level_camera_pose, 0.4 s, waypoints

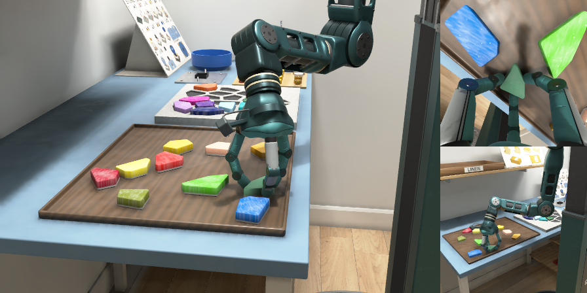R 74 372 901, 0 100 0, -20 0 98, 39, tips 0 -28 152, 24 14 152, -23 13 153. Base. Camera 395, 0 32 95, 100 0 0
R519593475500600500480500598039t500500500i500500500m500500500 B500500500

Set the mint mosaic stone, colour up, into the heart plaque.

R519591475500600500480500598024t500504499i493496498m506497498
